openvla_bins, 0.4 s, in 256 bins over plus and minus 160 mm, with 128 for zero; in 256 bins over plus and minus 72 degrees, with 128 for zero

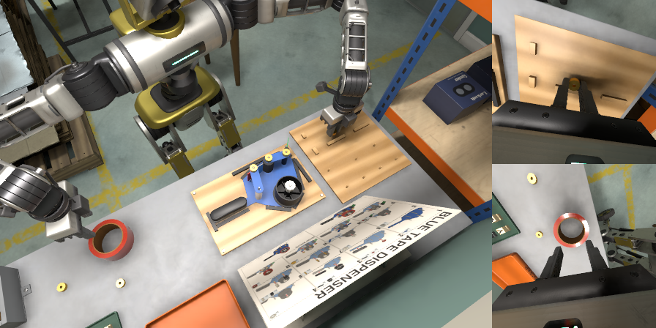R -371 140 679, 3 46 89, -36 -82 44, 44. L 276 -106 914, 3 46 89, 86 -46 21, 20. Base. Camera 1659, -3 -46 -89

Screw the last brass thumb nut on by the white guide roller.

128 128 128 128 128 128 102 110 111 65 128 125 122 32 128 128 128
